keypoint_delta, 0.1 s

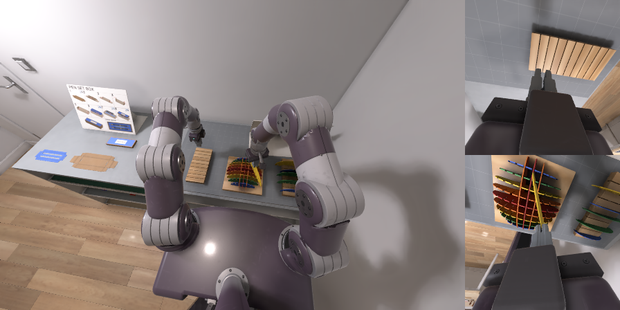R 114 683 390, 2 100 0, 95 -2 31, 1. L -196 730 557, -1 100 1, -15 1 -99, 8. Base. Camera 866, 0 84 55, 100 0 0

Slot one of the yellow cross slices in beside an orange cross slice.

R452501516500499506493500495 L500500500499500496501500504 B500500500
